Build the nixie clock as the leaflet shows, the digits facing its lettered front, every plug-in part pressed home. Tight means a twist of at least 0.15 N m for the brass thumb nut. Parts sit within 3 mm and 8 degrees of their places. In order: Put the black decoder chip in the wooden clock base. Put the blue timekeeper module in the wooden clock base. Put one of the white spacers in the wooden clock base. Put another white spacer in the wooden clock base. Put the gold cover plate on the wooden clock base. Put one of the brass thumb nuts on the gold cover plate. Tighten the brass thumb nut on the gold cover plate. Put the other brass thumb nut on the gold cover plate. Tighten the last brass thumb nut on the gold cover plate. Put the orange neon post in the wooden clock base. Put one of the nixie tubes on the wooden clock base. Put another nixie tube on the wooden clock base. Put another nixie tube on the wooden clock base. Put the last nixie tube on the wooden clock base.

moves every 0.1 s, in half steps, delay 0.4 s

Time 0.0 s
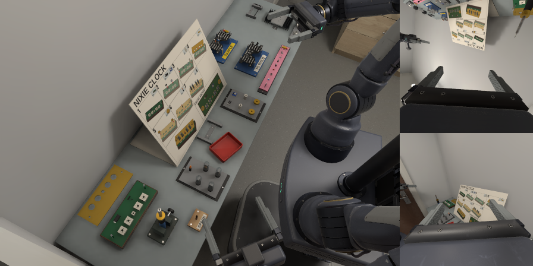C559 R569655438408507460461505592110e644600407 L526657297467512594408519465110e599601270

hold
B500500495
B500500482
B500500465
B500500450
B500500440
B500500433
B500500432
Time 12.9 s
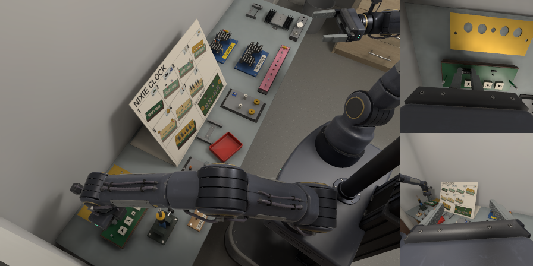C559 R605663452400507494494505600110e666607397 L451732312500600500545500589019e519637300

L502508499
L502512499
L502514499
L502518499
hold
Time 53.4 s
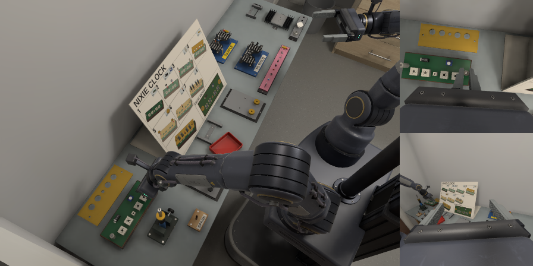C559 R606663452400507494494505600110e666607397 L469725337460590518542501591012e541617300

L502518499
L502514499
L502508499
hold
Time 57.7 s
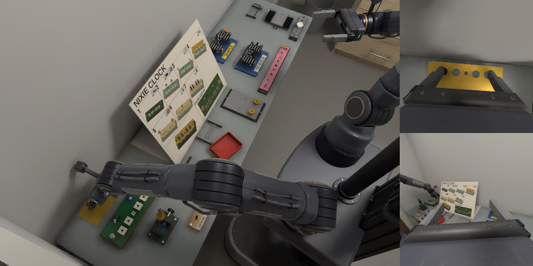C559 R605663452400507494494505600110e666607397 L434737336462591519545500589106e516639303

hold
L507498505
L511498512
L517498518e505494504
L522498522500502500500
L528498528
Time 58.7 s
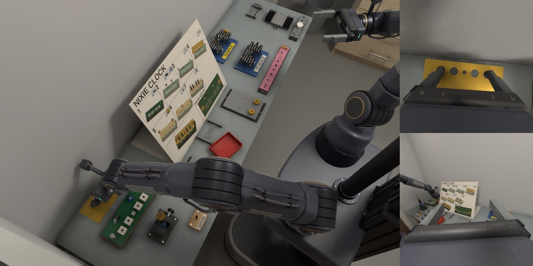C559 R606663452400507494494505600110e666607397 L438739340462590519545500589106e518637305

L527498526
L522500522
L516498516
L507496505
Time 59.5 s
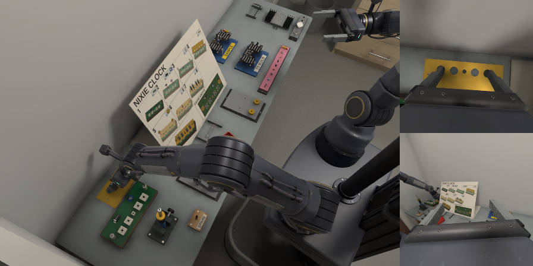C559 R606663452400507494494505600110e666607397 L448739351462591519545500589106e521633313

hold
hold
hold
L504486500500510500474
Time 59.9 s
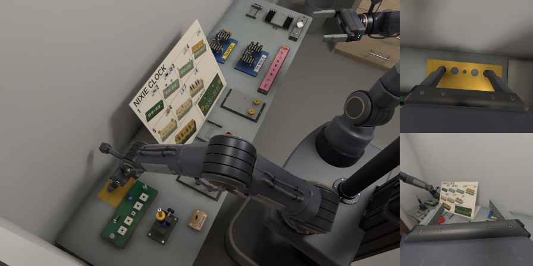C559 R606663452400507494494505600110e666607397 L447736351462591519545500589106e523631312

L509476499500522500500
L512474497500546500500
L513480499500568500500
L511484498499580498500
L510490501495586496500
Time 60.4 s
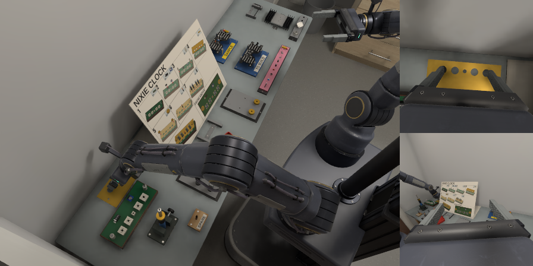C559 R606663452400507494494505600110e666607397 L448734351464591522552500585106e523631309

L511494503490588494500
L509496504484586496500
L509498504480584498500
L510500506475582501500
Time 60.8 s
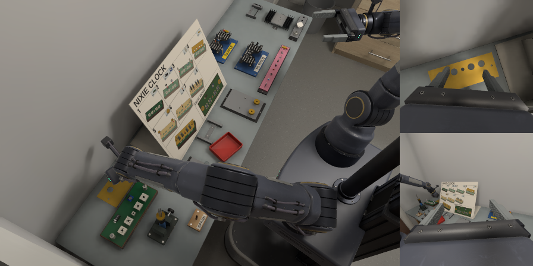C559 R606663452400507494494505600110e666607397 L450730350478591534585500553080e519637295

L510502506469578506500
L510504506467568510500
L506506506468542512500
L501508506474516511500
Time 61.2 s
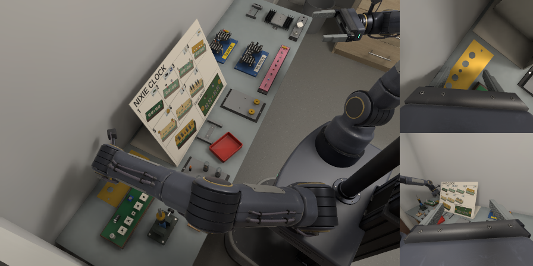C559 R605663452400507494494505600110e666607397 L452730351502596529600500493080e513646298

L500504504484504509500
hold
hold
hold
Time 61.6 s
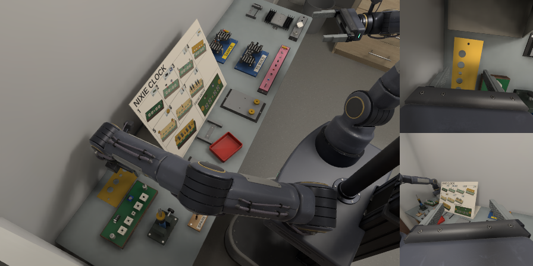C559 R606663452400507494494505600110e666607397 L453732353502600505589500455080e512646308

L502510499
L502522499
L502530499
L502528499
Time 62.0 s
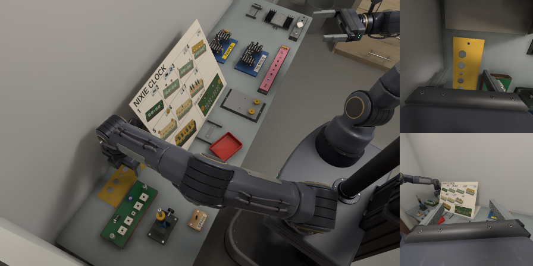C559 R606663452400507494494505600110e666607397 L453732353500600500589500454080e512646309

L502524499
L502516499
hold
hold
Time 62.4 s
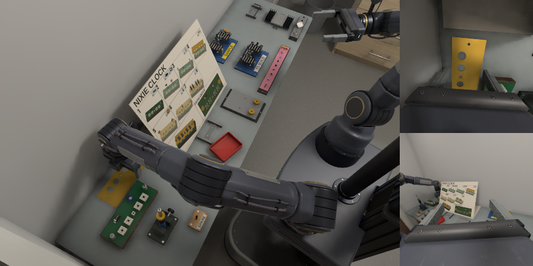C559 R606663452400507494494505600110e666607397 L453738353500600501589500454080e511648309

hold
L502498499500500500460
L502500499499500498460
L502500499500500500460
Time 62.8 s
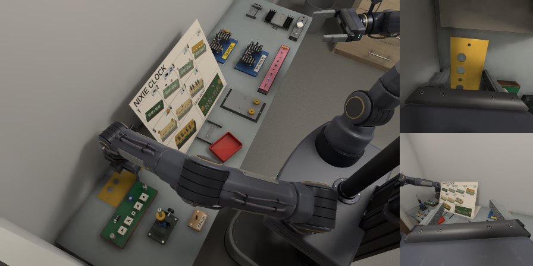C559 R606663452400507494494505600110e666607397 L453740353500600501589500454080e510649310

hold
L500498500500500500500
L500498500500500500490
L503498501500500500490
L502498499500500500490
L502498499
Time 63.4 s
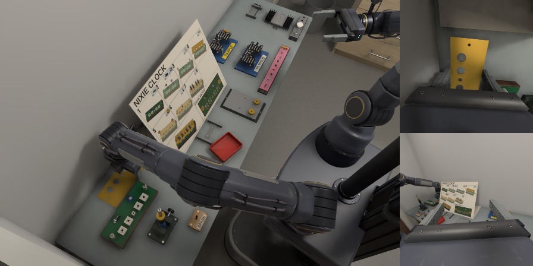C559 R606663452400507494494505600110e666607397 L453740353500600500589500454076e510649310

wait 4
L502484499
L502468499
L502444499
L502430499
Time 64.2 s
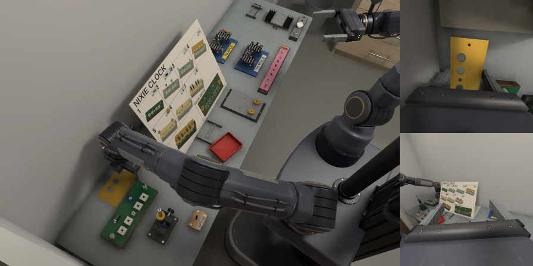C559 R606663452400507494494505600110e666607397 L453740353500600500589500454075e510649310

L506432494
L513446486500494500500
L519466473500470500500
L520484463500446500500
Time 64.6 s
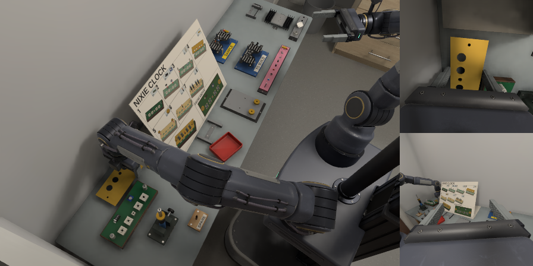C559 R606663452400507494494505600110e666607397 L453732353500600500589500454075e512645309

L517494458500426500500
L510496462500418500500
L501498465499414498500
L495498471499412498500e503496498
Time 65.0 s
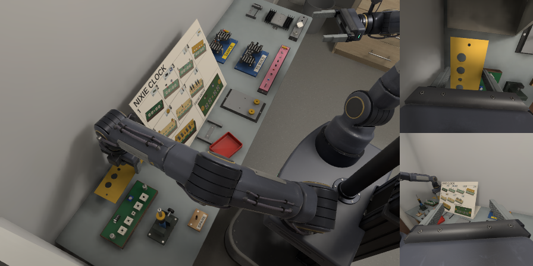C559 R606663452400507494494505600110e666607397 L456723349500600500595500467075e517638306

L488498472500412500500
L486498471498412501500
L485498474500412500500
L486498476500412500500
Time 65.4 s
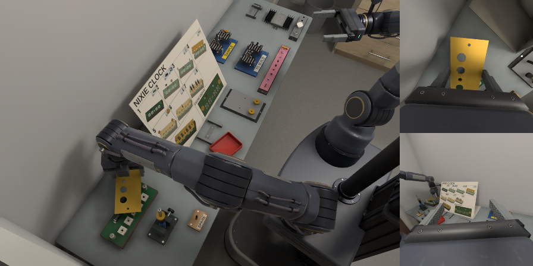C559 R606663452400507494494505600110e666607397 L456722341500600500594500535075e520635304

L490498471500414500500
L494496466498410501500
L499496462500412500500
L503498461500412500500
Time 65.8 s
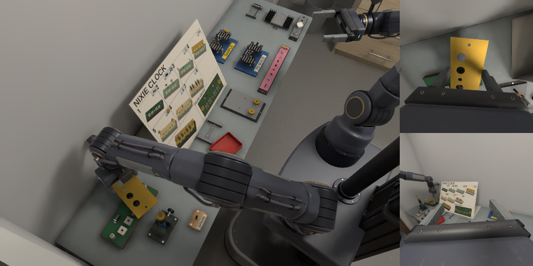C559 R606663452400507494494505600110e666607397 L453722336500600500560500580075e520635306

L507498457500412500500
L512498456500412500500
L515498454500412500500
L517498453500414500500
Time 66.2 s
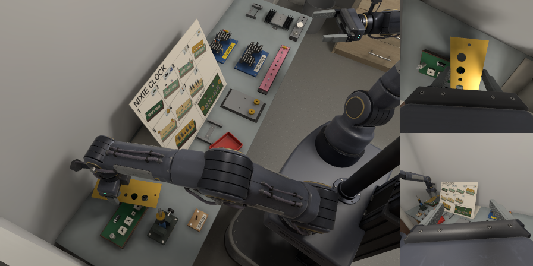C559 R606663452400507494494505600110e666607397 L452722329500600500499500600075e521633306

L518498455500422500500
L517500462500436500500
L511506475500458500500
L506512487500478500500
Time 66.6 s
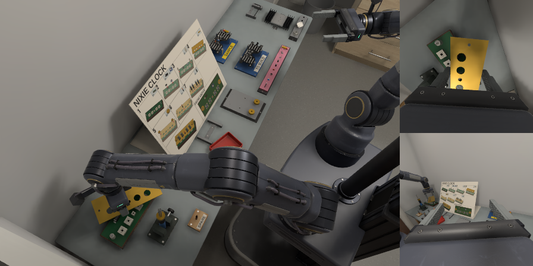C559 R606663452400507494494505600110e666607397 L454723319500600500438500579075e524630305

L503512494500490500500
L503504498
hold
hold
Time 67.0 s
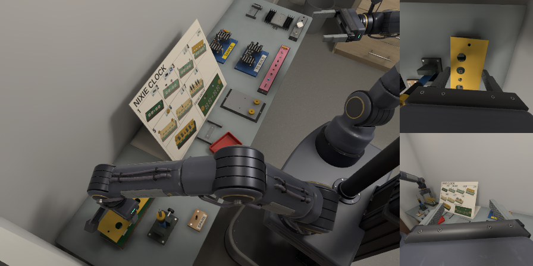C559 R606663452400507494494505600110e666607397 L457724312500600500412500547075e525628305

L502500499
L500504500
L500510500
L503510501
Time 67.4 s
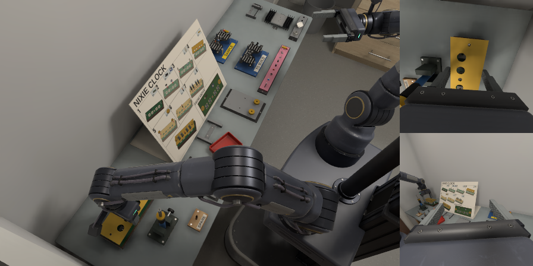C559 R606663452400507494494505600110e666607397 L457725312500600500411500546075e525629305

L503506501
hold
hold
L502498499
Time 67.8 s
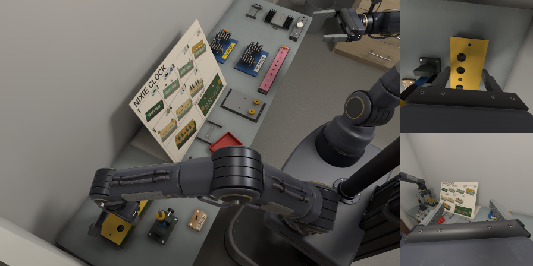C559 R605663452400507494494505600110e666607397 L457727312500600500411500546075e525629305

L502500499
L502506499
L502510499
L502508499
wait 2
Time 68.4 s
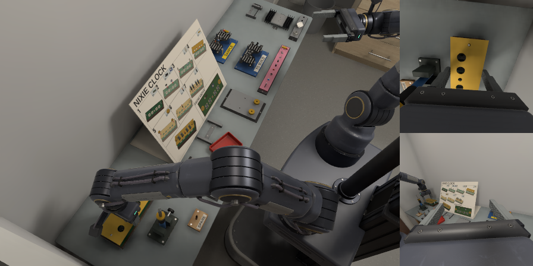C559 R606663452400507494494505600110e666607397 L457728312500600500411500546075e524630305

L502500499500498500510
L502500499500498500509
hold
hold
L503492501
